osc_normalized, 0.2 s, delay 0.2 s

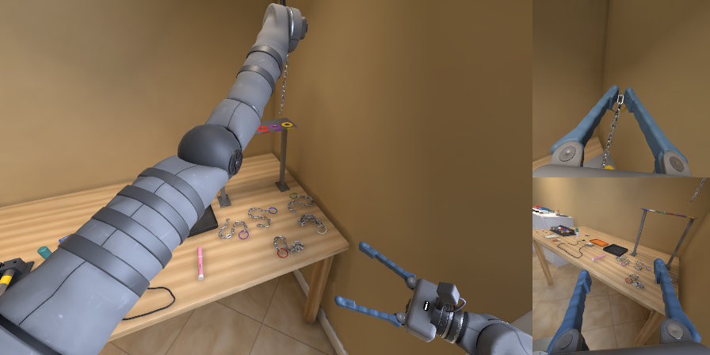R 430 -121 219, 45 88 -13, 86 -39 33, 124. L 934 108 670, 100 2 -2, 2 -100 -1, 11. Camera 106 17 702, 79 16 -59, 20 -98 0

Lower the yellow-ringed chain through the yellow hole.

[0.000, 0.000, 0.000, 0.000, 0.000, 0.000, -1.00, 0.002, -0.002, -0.001, 0.000, 0.000, 0.000, 1.00]
